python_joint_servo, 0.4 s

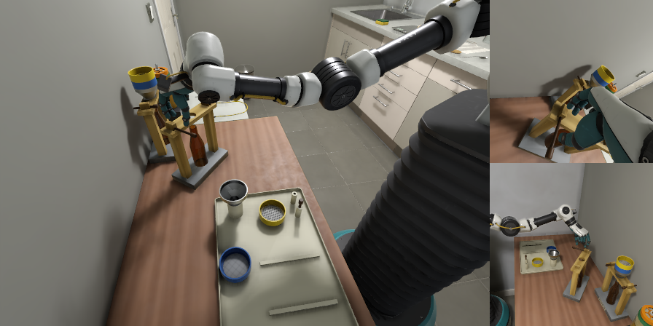R joints 57 21 47 -22 -77 51, 619 -546 285, 5 -12 -99, 40 -91 13, 45, tips 15 17 126, 24 79 126, 6 74 126, -10 39 70, -21 39 61. Torso joints 435. Base. Camera 740 25 619, -37 -63 -69, -85 53 -3
arm.servo_j([0.994, 0.370, 0.818, -0.392, -1.335, 0.883])
arm.gripper.move(0.045)
arm.move_thumb(0.015, 0.017, 0.126)
arm.move_index(0.024, 0.079, 0.126)
arm.move_middle(0.006, 0.074, 0.126)
arm.move_ring(-0.010, 0.039, 0.070)
arm.move_little(-0.021, 0.039, 0.061)
torso.move(0.435)
base.move(0.000, 0.000, 0.000)

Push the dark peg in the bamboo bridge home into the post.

arm.gripper.move(0.096)
arm.move_thumb(0.014, -0.036, 0.107)
arm.move_index(0.021, 0.129, 0.107)
arm.move_middle(0.004, 0.129, 0.109)
arm.move_ring(-0.014, 0.126, 0.107)
arm.move_little(-0.032, 0.123, 0.087)
